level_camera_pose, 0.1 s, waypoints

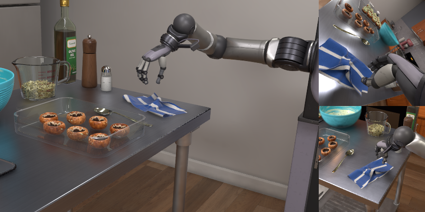R -6 325 1290, -6 100 -3, -89 -7 -45, 30, tips 13 18 104, 18 60 106, 3 60 105, -10 61 102. Camera 1328, 2 30 95, 100 -5 0
R498581572494600497411493455030t500500500i500500500m500500500r500500500

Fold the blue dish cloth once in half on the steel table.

R500589582485599495408484465029
